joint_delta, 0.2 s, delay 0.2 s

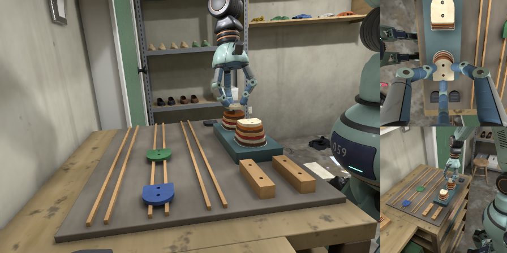R joints 23 11 125 25 45 -11, 341 -81 105, 1 26 -97, 86 -50 -12, 33, tips 0 -24 145, 23 12 146, -21 11 145. Torso joints 274. Base. Camera 525 537 229, -10 -96 -28, -99 12 -7

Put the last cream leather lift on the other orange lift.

R504514499511496485485t500511496i484492493m516492493 B500500500
